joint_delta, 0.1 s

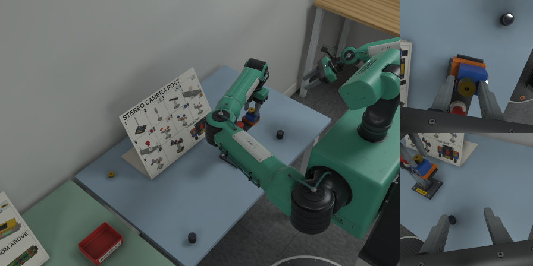R joints 31 106 -55 123 -53 20 -47, 472 -445 258, 59 46 -67, 61 -79 0, 54. L joints 85 -12 -93 63 -94 86 -12, 574 -208 205, 0 0 -100, -100 -6 0, 36. Torso joints 718. Base. Camera -154 943 1444, 46 -53 -71, -75 -66 0

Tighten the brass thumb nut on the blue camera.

L498497502496496504756500 B500500500
